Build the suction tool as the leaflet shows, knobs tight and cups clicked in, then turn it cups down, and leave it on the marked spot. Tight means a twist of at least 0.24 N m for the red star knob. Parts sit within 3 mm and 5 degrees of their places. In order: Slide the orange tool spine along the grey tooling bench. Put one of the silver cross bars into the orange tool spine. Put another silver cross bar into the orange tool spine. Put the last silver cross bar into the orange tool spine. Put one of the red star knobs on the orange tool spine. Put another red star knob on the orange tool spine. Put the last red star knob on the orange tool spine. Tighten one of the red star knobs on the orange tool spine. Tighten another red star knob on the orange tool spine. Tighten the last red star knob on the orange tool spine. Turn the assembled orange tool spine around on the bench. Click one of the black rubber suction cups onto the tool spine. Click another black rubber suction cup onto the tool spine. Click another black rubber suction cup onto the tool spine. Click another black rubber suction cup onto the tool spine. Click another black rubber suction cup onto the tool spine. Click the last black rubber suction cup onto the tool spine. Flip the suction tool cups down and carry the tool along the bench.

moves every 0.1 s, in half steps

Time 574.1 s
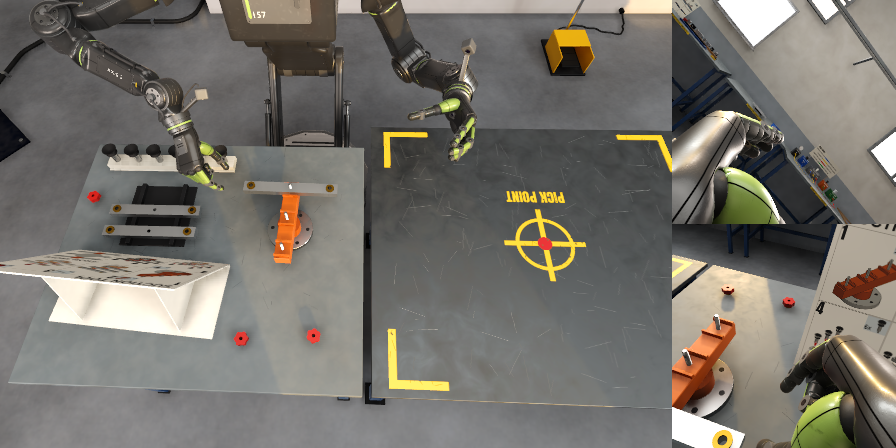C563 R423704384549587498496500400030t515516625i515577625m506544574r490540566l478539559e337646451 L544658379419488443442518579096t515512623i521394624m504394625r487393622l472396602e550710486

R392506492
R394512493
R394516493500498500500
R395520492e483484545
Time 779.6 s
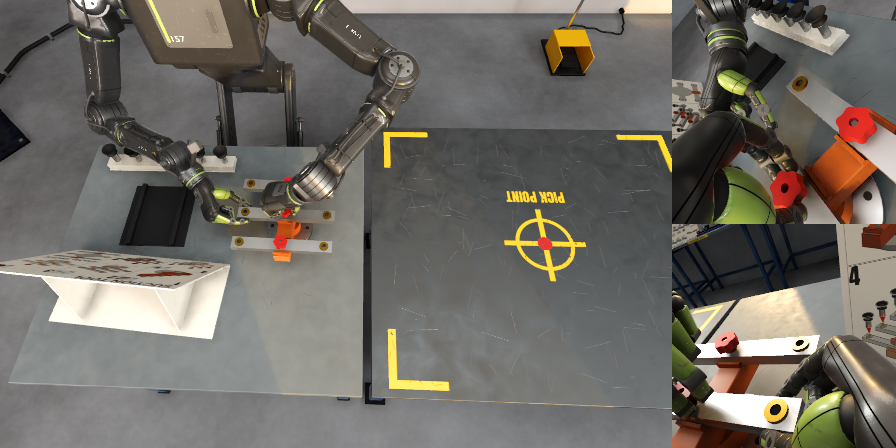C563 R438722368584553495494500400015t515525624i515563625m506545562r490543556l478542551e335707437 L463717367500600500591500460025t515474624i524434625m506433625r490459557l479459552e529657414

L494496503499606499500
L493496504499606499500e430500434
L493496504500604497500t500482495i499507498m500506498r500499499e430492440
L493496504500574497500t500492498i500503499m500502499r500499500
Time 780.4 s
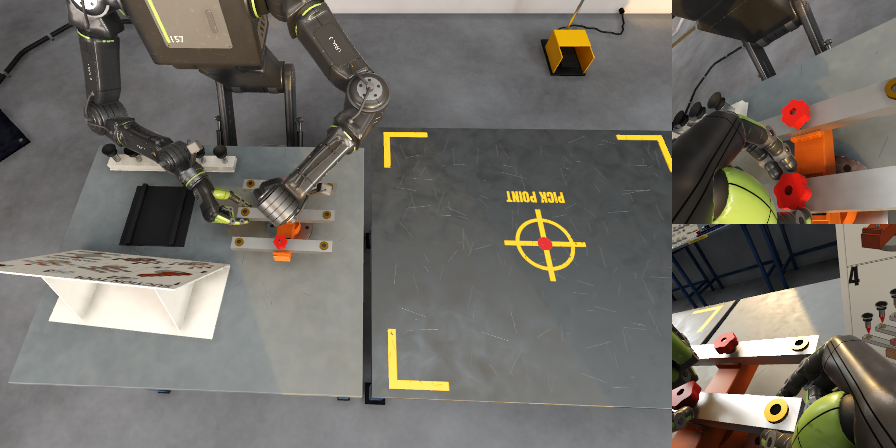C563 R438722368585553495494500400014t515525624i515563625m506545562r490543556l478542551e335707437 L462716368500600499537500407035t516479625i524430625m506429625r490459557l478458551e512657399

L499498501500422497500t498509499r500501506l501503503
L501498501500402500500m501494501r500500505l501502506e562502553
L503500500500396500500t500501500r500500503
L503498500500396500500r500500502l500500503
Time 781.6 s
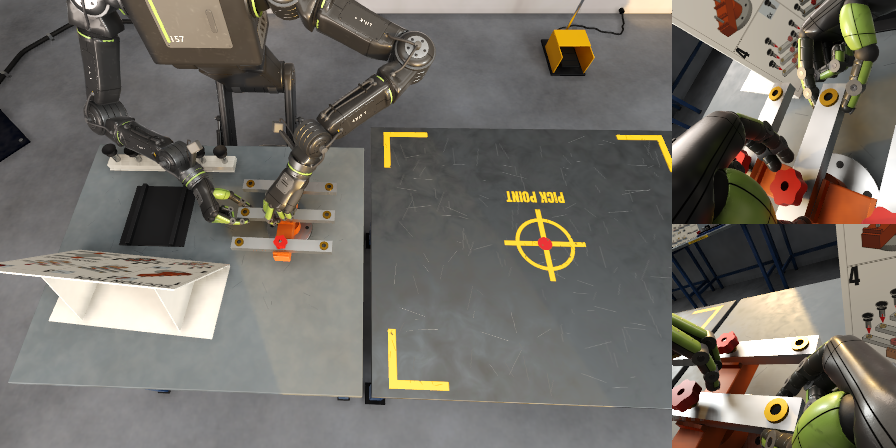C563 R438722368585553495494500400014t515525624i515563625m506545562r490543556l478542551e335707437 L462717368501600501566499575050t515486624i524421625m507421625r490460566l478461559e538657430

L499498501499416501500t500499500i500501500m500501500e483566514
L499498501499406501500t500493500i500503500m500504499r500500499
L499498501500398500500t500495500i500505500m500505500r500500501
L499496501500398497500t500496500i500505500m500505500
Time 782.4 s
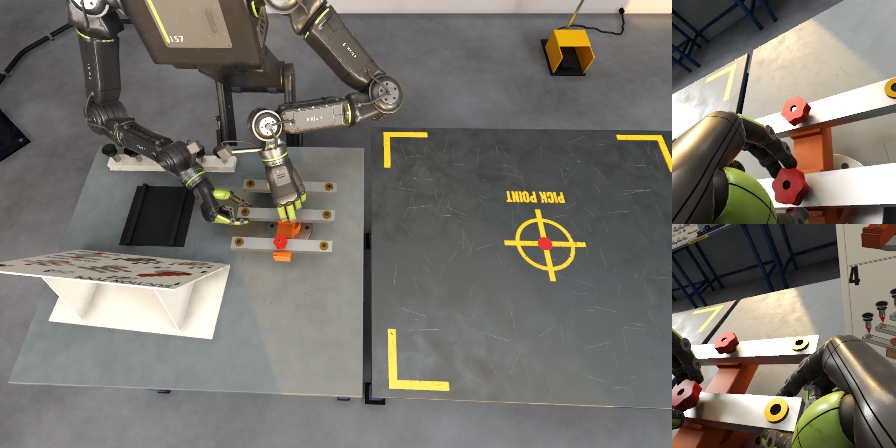C563 R438722368585553495494500400014t515525624i515563625m506545562r490543556l478542551e335707437 L462716368499600500464500593033t515478624i524430626m507430626r490460566l478461559e523680423

L499500501501516499500t500496500i500501500m499500500
L499500501501556499500t500496500i500499500m500499500
L500498503500590500500t500496500
L500496503500604500500t500496500
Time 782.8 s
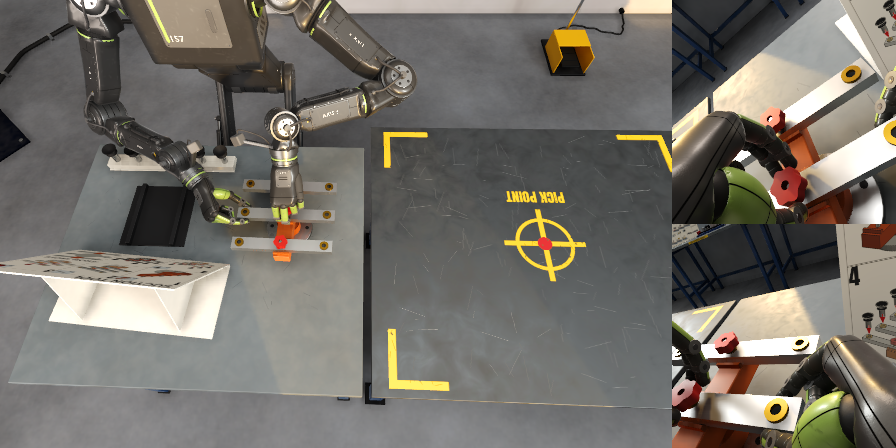C563 R438722368585553495494500400014t515525624i515563625m506545562r490543556l478542551e335707437 L462717368500600501511499599029t516474624i524429626m506429626r490460566l478461559e530674428

L499496501500602500500t499500500i500502500m500501500e550432529
L497496500499594501500t500493498i499506499m500506498r500500498l501500499e535428510
L497496500499588501500t501486496i499509498m499509497r500500497l501500497e523432494
L500496500499582501500t501481494i499510497m499511496r500500497
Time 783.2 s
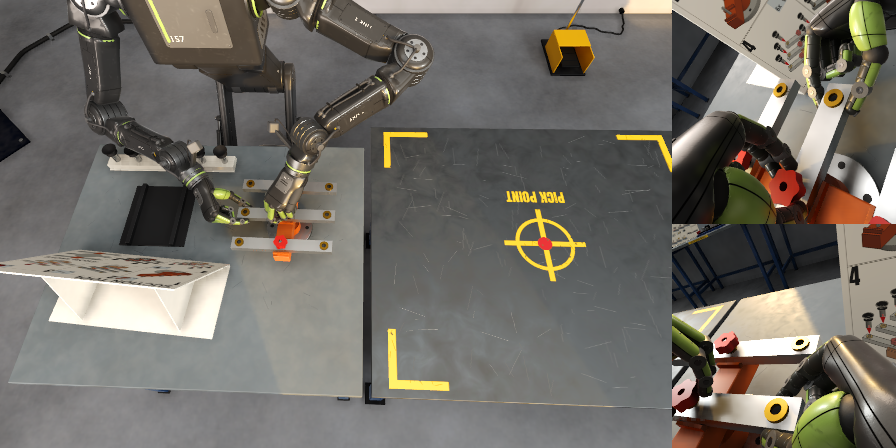C563 R438722368585553495494500400014t515525624i515563625m506545562r490543556l478542551e335707437 L462717368501600501572498569026t516472624i524432625m506431625r490460564l479461557e538659430

L500494500499576501500i499508498r500500497l501500497
L499494501499574501500t500481494i499509498m500510497r500500497l501499498
L497494500500582500500r500500497l501499498
L497496500500590500500t500482495r500500497l500500498
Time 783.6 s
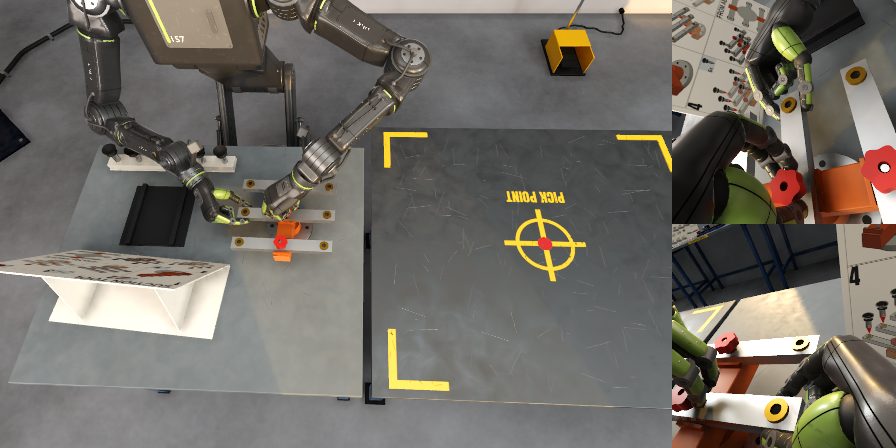C563 R438722368584553495494500400014t515525624i515563625m506545562r490543556l478542551e335707437 L463717368501600500599499517025t516472624i524433625m506431625r490460561l479460554e536658425

L496496501500598500500r500500497l500500498e457514441
L494496503500604500500
L494496503500604500500t499481494i499508498r500499498l500499498
L494496503501606499500e433500428
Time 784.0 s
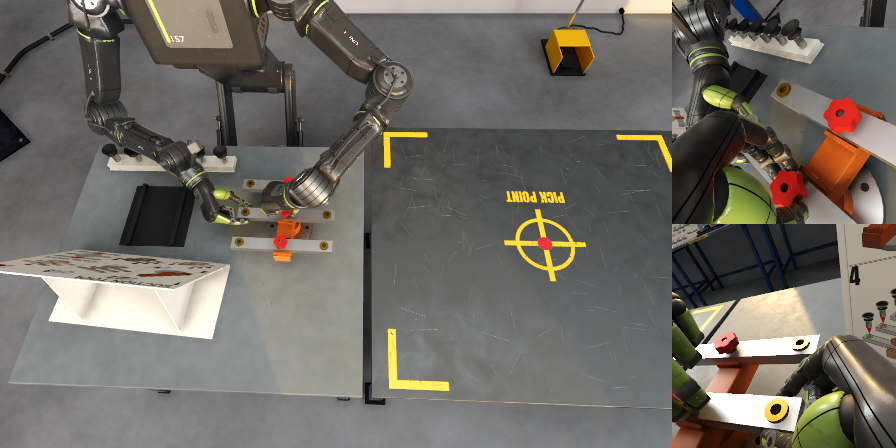C563 R438722368585553495494500400014t515525624i515563625m506545562r490543556l478542551e335707437 L463717367500600499583500444025t516473624i524434625m506432625r490460558l479460552e525661412

L493496504500606497500e432488430
L494496506500604497500i499507498m500508497r499499499l500499499e433488439
L494496506501574499500e452494461
L494496506501532499500
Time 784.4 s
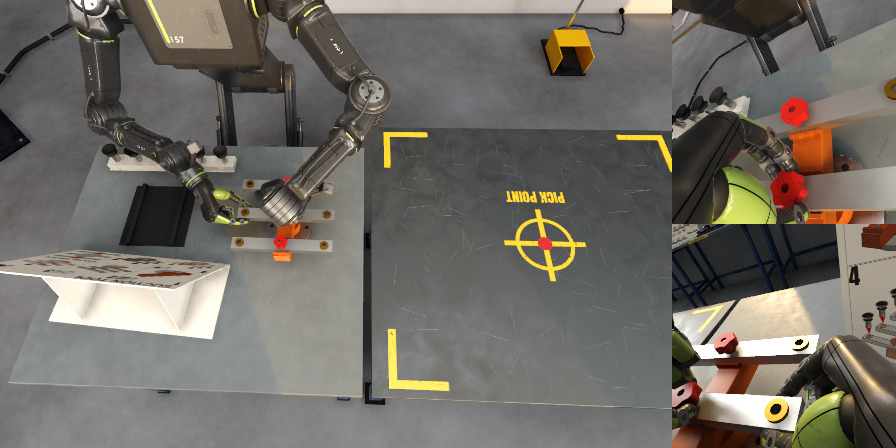C563 R438722368585553495494500400014t515525624i515563625m506545562r490543556l478542551e335707437 L463717367500600500535500406025t517474624i524434625m506433625r490459557l478459551e513659400

Li499506498r500499499
hold
L497498503500500500500
hold
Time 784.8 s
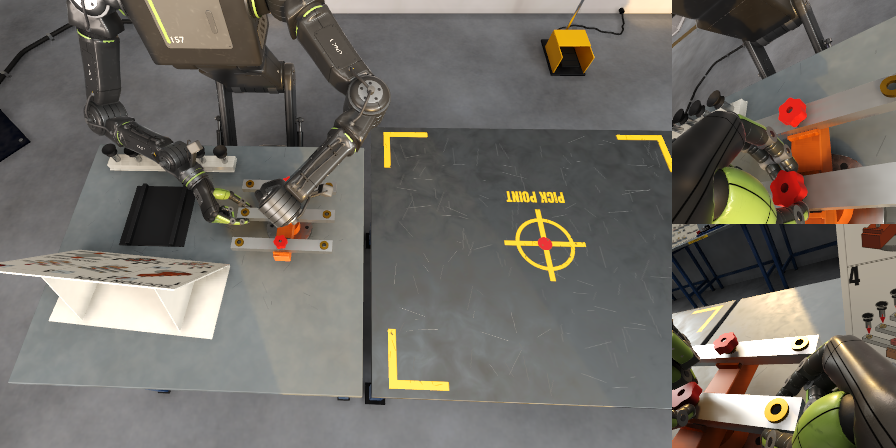C563 R438722368585553495494500400014t515525624i515563625m506545562r490543556l478542551e335707437 L463717367499600500534500406025t516473624i524434625m506433625r490458556l478458551e512659400

L497496503
hold
Lt498479493r500499499
L499498501500500500500
hold
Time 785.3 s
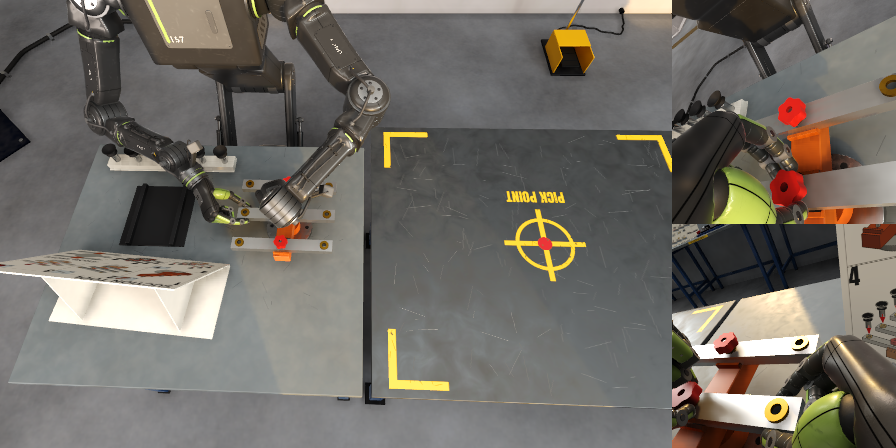C563 R438722368585553495494500400014t515525624i515563625m506545562r490543556l478542551e335707437 L463717367499600500534500406025t516472624i524433625m506432625r490457556l478458551e512659400

hold
Lt498481494
L496496504499502499500t499488497i499504499m500505498
L494496506500506497500t500498500i500501500m500501500
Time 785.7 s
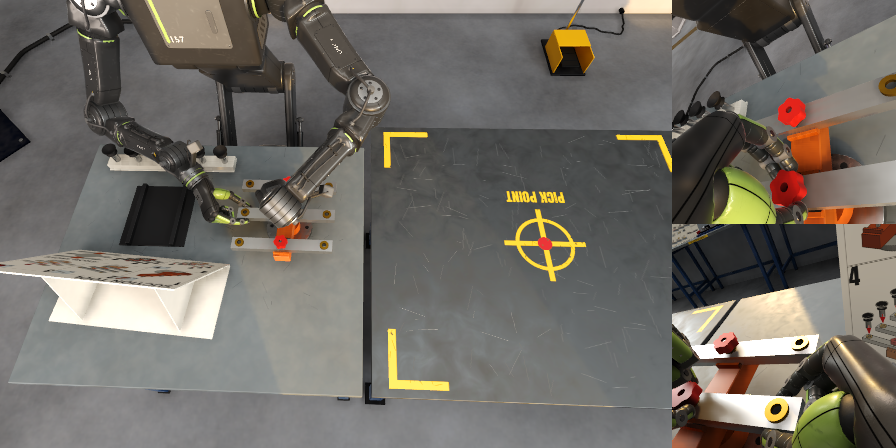C563 R438722368585553495494500400014t515525624i515563625m506545562r490543556l478542551e335707437 L463717367499600500533500406026t516473624i524433625m506432625r490457556l478458551e512659400

L493496507t500502500i500498500m500498500
L494496506500500497500t500503500i500496500m500496500
L496498504499480499500t499507499i500491500m500492500r500501501l500501501
L499498501499440499500t498510499i500490500m500491500r500501502l501503503
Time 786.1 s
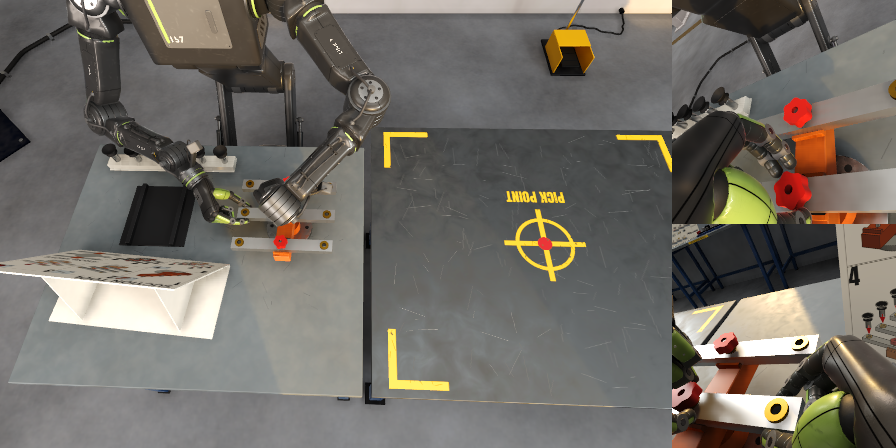C563 R438722368585553495494500400014t515525624i515563625m506545562r490543556l478542551e335707437 L462717367500600500543500410039t516480624i524427625m506426625r490458556l478459551e512660400

L501498501499408499500r500502506l500501504
L503498503500398500500t499504500r500501504l500501503e567496558
L503498503500396500500r500503504l500500505
L501498501500396500500r500502503
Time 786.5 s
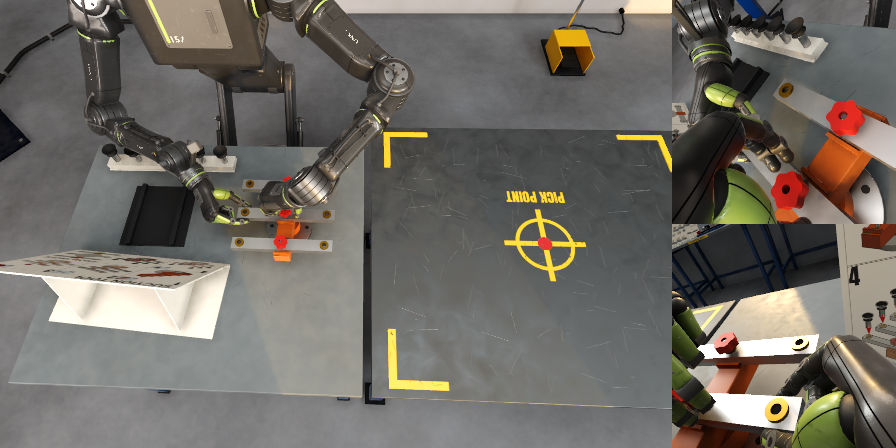C563 R438722368585553495494500400014t515525624i515564625m506545562r490543556l478542551e335707437 L462717368501600500593499464050t515486624i524422625m506421625r490461562l478461557e526659412

L500498500499398501500t500499500r500501503l501500504
L500498500499402501500
L500498503499406501500r500499502
L500498503499412501500
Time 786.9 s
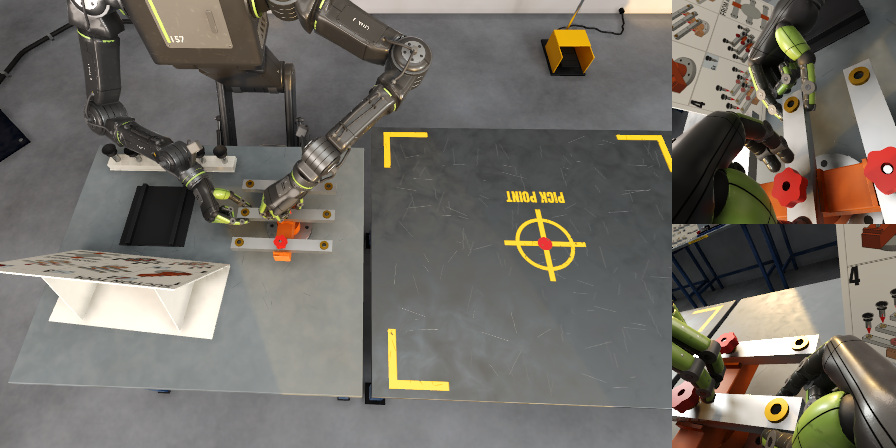C563 R438722368585553495494500400014t515525624i515564625m506545562r490543556l478542551e335707437 L462717368501600501594499535049t515486624i524422625m506421625r490460565l479461559e536657425

L497500503500418503500e516506535
L497500503500420500500r500499501e506532531
L499500504500420500500e494552525
L499498501499416501500e483568517
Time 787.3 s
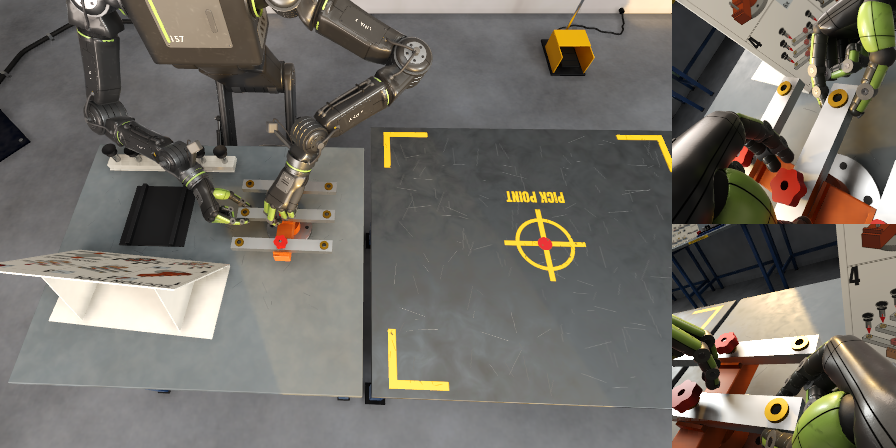C563 R438722368585553495494500400014t515525624i515564625m506545562r490543556l478542551e335707437 L462717368500600501563499578049t515486624i524422625m506421625r490460566l479461559e538662432

L499498501500408500500t500494500i500502500m500503500
L499498501500400500500t500495500i500504500m500505500
L499498501499398499500t500495500i500505500
L497498503500402497500t500496500i500504500m500505500
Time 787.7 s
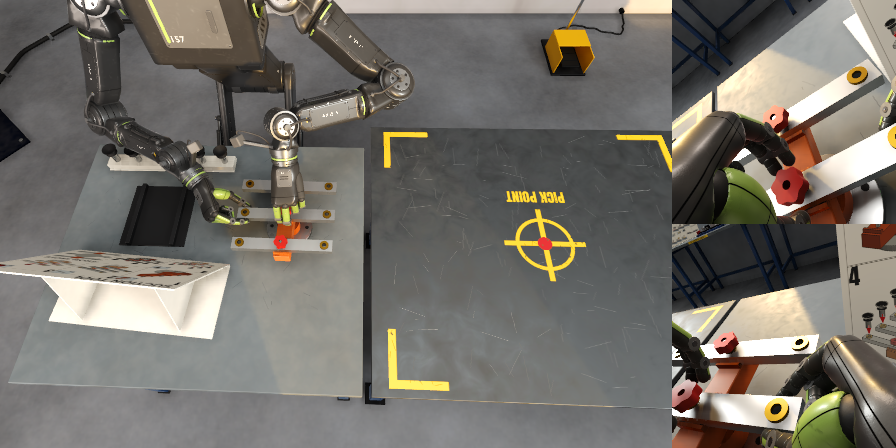C563 R438722368585553495494500400014t515525624i515564625m506545562r490543556l478542551e335707437 L462717368498600500487500599040t515480624i524426625m506426625r490459566l479461559e529677429

L497498503500430497500i500504500m500505500
L497498503501466499500t500497500i500504500m500505500
L500498503t500497500i500504500m500505500
L500498503501510499500t500497500i500504500m500505500
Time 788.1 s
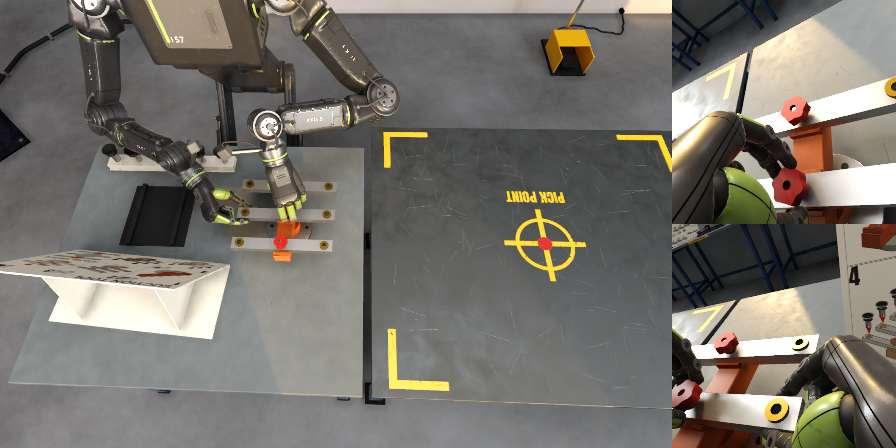C563 R438722368585553495494500400014t515525624i515564625m506545562r490543556l478542551e335707437 L462717367499600500464499593032t515477624i524430625m506431625r490459566l479461559e521683424

L500500503500550497500t500497500i500504500m500505500
L500500503500586497500t500497500i500499500m500500499
L497498503500602500500t499500500i499500500m501501499
L497496503501604501500t500493498i499504499m500504498r500500499l500500499
